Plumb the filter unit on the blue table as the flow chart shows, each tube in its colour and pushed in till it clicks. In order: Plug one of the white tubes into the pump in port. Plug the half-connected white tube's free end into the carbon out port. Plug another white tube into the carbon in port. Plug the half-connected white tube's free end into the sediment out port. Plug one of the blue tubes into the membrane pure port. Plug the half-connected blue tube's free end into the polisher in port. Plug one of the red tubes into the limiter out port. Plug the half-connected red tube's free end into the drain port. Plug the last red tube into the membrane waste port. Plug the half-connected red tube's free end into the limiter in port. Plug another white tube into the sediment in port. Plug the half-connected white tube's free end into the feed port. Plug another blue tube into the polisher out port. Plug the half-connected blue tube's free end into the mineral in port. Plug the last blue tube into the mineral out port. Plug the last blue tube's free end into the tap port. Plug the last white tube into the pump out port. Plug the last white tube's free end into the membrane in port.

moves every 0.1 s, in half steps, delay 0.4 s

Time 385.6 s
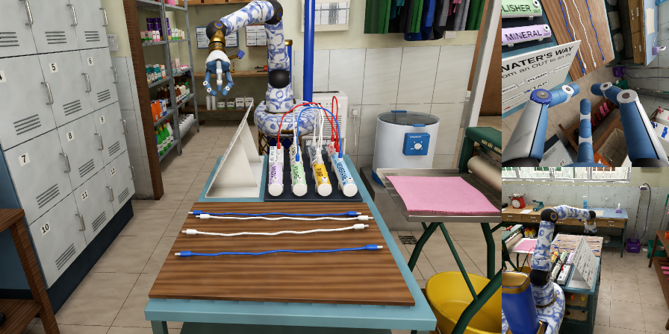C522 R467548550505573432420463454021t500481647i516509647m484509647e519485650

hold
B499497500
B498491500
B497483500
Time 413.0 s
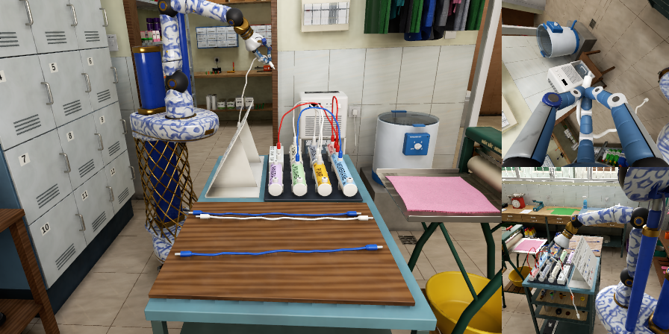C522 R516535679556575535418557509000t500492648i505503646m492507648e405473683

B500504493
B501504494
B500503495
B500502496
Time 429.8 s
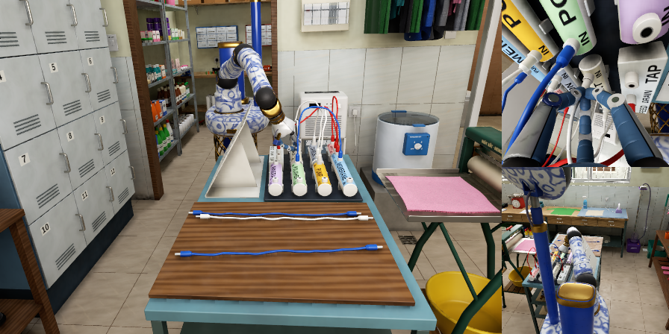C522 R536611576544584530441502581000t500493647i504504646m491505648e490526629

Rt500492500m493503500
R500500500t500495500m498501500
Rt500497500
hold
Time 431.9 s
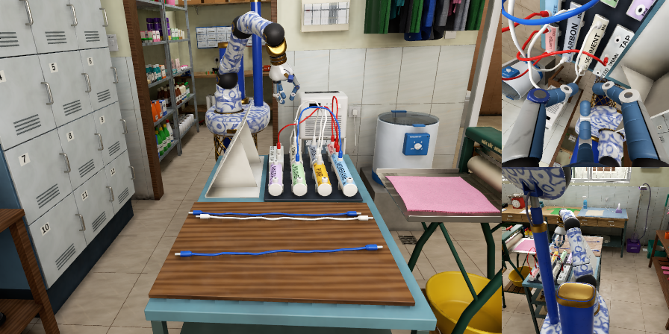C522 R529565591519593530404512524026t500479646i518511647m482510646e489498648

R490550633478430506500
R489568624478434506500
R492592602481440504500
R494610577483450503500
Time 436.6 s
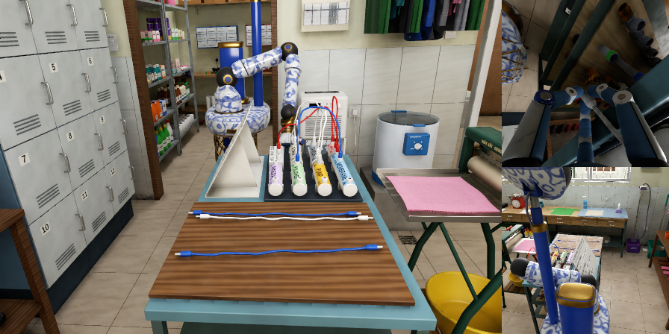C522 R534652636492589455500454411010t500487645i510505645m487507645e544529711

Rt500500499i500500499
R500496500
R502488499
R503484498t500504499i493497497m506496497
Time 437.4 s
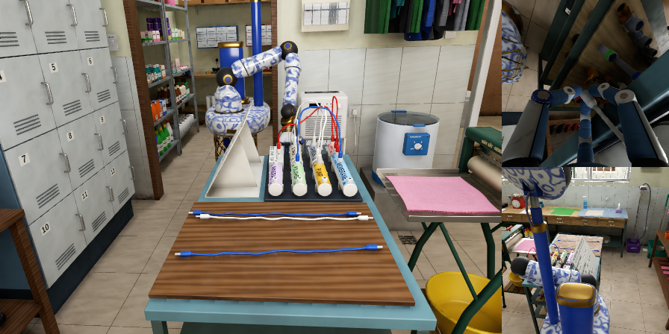C522 R535651636492589455500454411015t500485645i513506646m485509646e544528710

hold
Rm525486482
hold
hold
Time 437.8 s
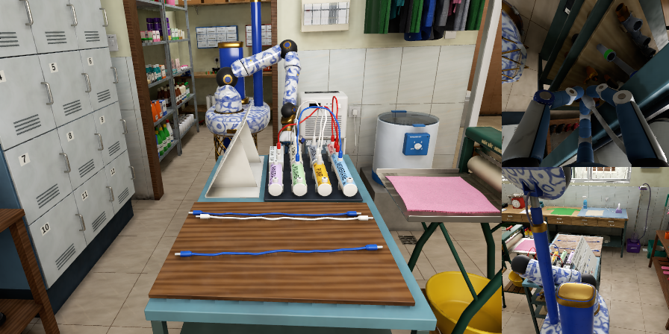C522 R535650636492589455500454411009t500489644i510504644m486507645e543526709

Rt500510495i485492491m516491491
Rt500502499i497499499m503498499
Rt500499500i501500500m499500500
Rt500499500i501501500m499501500
Rt500498499i501501499m499501499
Rt500498499i501501499m499501499
Rt500496500i503502500m497502500
hold
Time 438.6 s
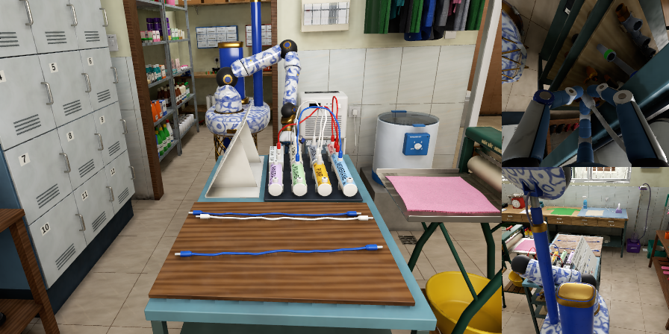C522 R535650636492589455500454411012t500487645i511505645m485508646e543526709

Rm497503500
Rt500499500m497503500
Rt500501500
Rt500501500m497503501
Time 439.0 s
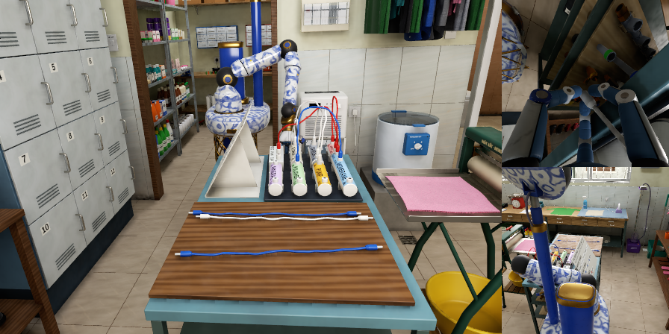C522 R535650636492589455500454411016t500484644i513506645m484508645e543526709

hold
Rm497504502
hold
hold
hold
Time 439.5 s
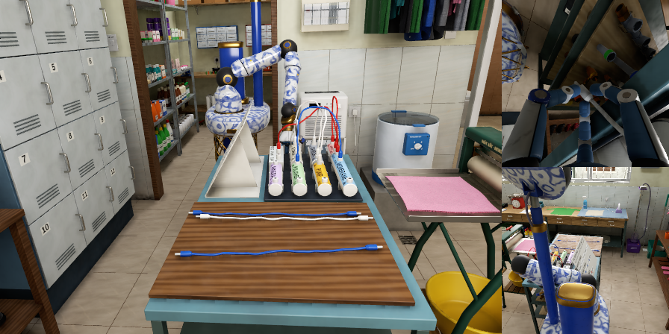C522 R535650637492589454500454411020t500483644i515508645m481509645e543526709

R498500501
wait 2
Rm499503501
hold
Rt500499502i498500501m501501501
Rt500500502m502500501
Rt500501502i497500501m503499501
Rt500503501i497498501m503499501
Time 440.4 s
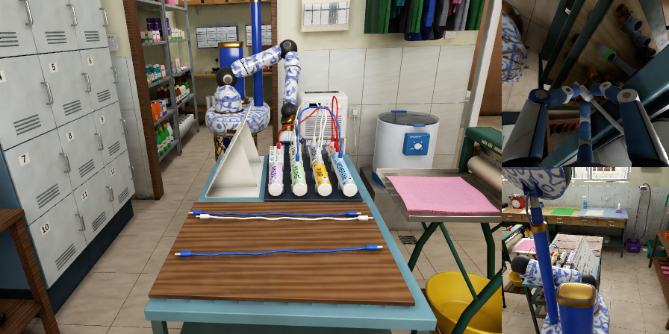C522 R535650637492589454500454411021t500483644i515508645m481510645e543526710

Rt500504500i496498500m504498500
Rt500505500i496497500m505498500
Rt500505500i499500500m501500500
Rt500502499i495498498m505498498
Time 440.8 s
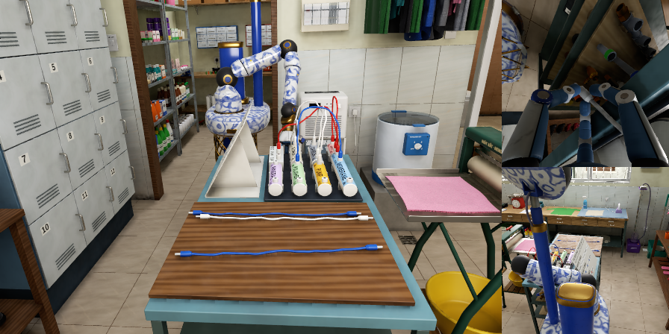C522 R534650637492589454500454411019t500483646i513508646m483510647e543526710

Rt500510494i484491490m516491491
Rt500517489i474485481m526485482
Rt500520487i471485477m530484478
R501500497t500517489i472488479
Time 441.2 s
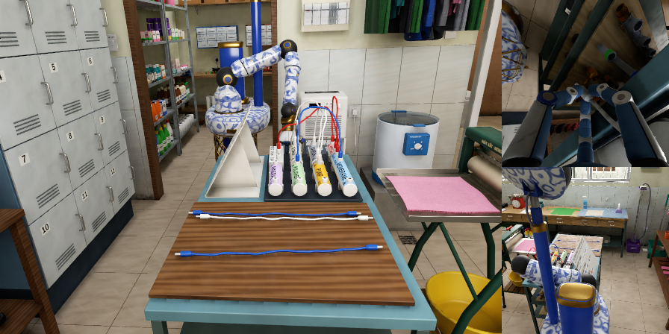C522 R535650637492589455500454411014t500488647i512507648m484509648e543526710

Ri474490481m528485480
Rm525488482
R500500500
hold
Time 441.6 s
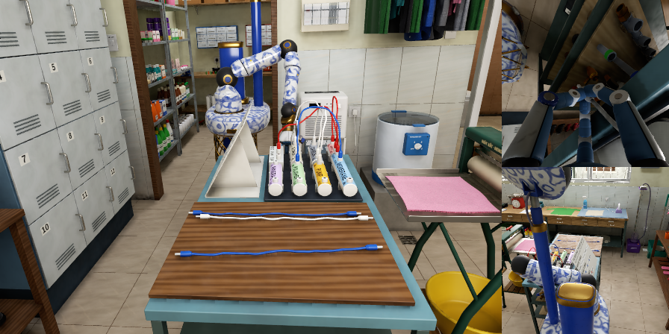C522 R535650637492589455500454411002t500495642i510499644m488505645e543526710

hold
hold
Rt500512492i476490482m524489483
Rt500503497i486496490m515495491
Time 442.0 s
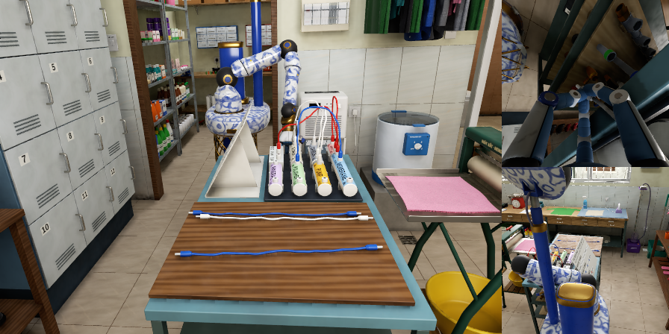C522 R535650636492589455500454411002t500495642i510499645m488504645e543526709

Rt500491502i501504499m501502499
Rt500485504i509509502m494506502
Ri509510503m493507503
Ri507509503
Ri502505501m497503501
Rm497503501
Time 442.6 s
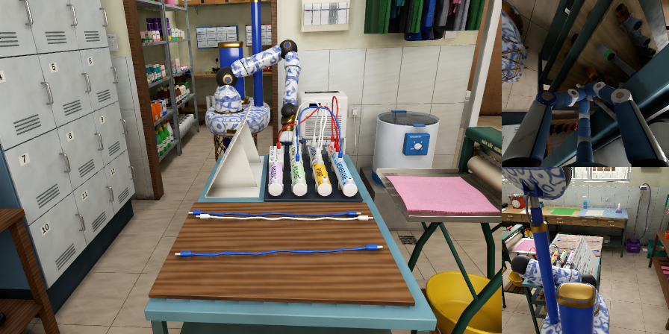C522 R535650636492589455500454411006t500490643i511500644m489504644e543526709

hold
hold
R499500498m497503501
R496504498m497504501
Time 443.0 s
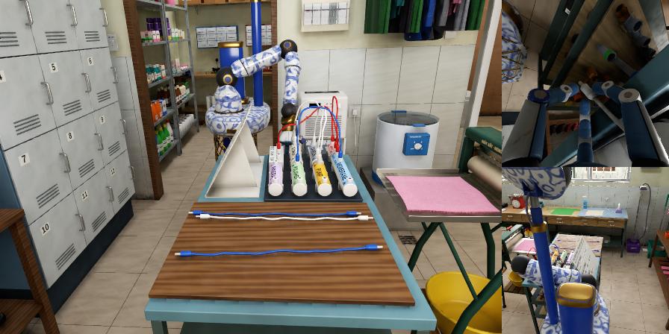C522 R535650636492589455500454411024t500480646i518510647m484509646e543526709

R495506499
R496506498
Rm498504501
R498500497m498504501
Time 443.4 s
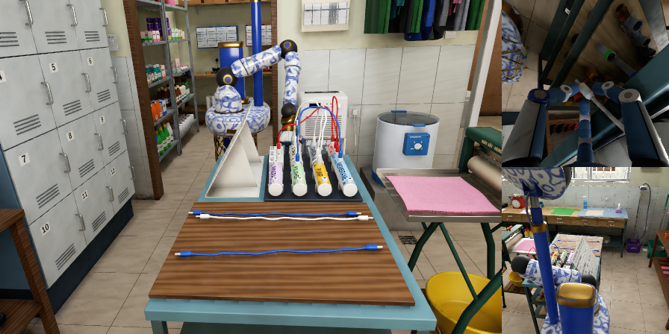C522 R535650636492589454500454411024t500479646i518510647m483509646e543526709

hold
Rt500502500i498498500m501502501
R500500496t500504500i496497500m504499500
R499502494t500504500i496497500
Rt500504500i495498500m505498500
R500502496t500504500i495498500m505499500
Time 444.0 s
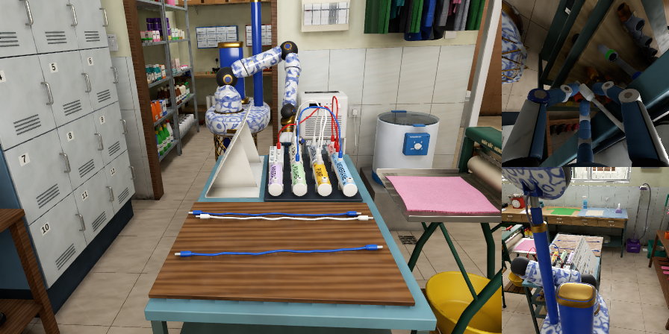C522 R534651636492589454499454411025t500479646i518510647m482509646e544528710

Rt500504500i497499500m505499500
Rt500501500i498499499m502501499
Rt500508496i487493492m513495493
Rt500516491i476487484m523489485
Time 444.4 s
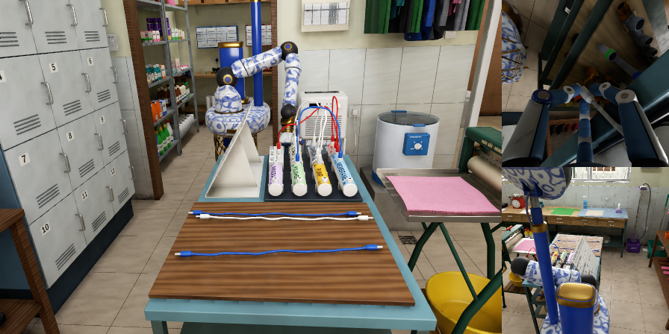C522 R534651636492589454499454411016t500484646i514508647m485507646e544528710

Rt500521486i471484477m529486478
Rt500519488i472484479
Ri472485479
Rt500517490
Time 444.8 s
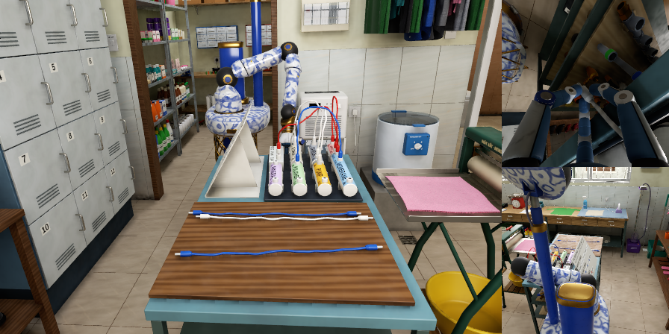C522 R534652635492589454499454411013t500486646i513507647m487505647e544529709

R501498502
R500490507m529488479
R498480517
R497460530502500499500
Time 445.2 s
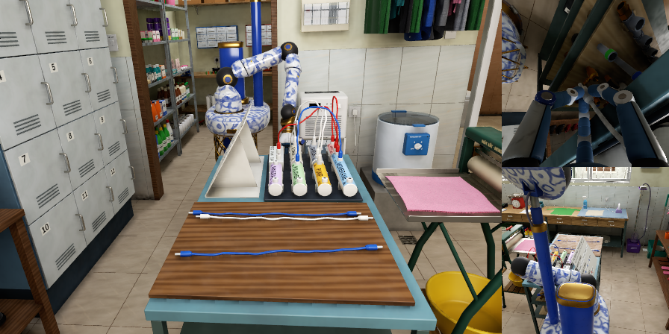C522 R534652635492589455500454411008t500489644i512506646m488504646e544529709

R493438536504498500500
R489410532511496498500
R483392522517496497500
R482378508520494495500
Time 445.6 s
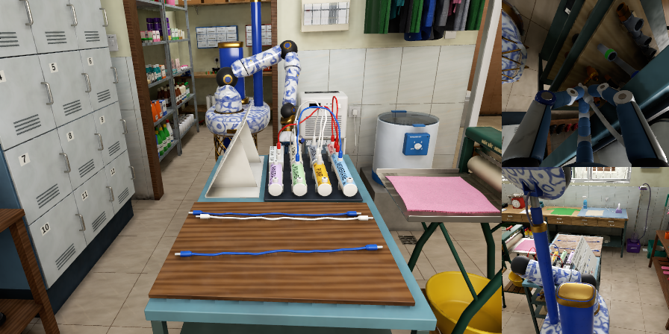C522 R534650636492589455500454411008t500489644i512506646m488504646e543526710

R482370501519492493500i471486479m529489479
R479364492519490493500
R476368479519488496500
R478386446510486497500
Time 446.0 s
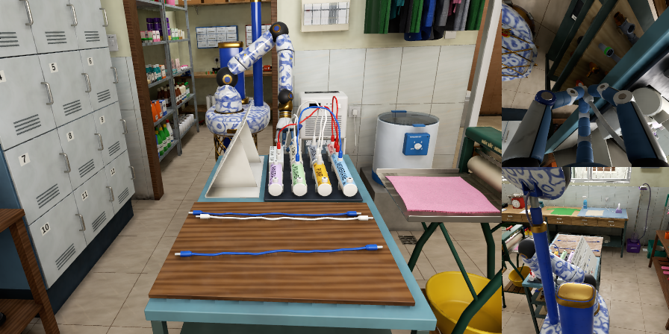C522 R532633644495592461501461408008t500489644i512506646m488504646e528501701

R479412417501486497500
R472458396492486498500
R464502394487488498500t500516491m530489479
R466544418487492498500
